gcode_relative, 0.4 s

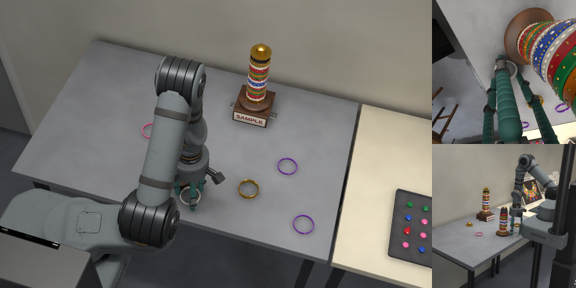R 378 -146 16, -1 0 -100, 88 47 -1, 62. Base. Camera -396 -417 1388, 57 15 -81, 29 -96 3

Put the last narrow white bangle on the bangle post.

G91 G1 X0.1 Y0.7 Z68.0 A0.0 B0.0 C0.0 S52.1
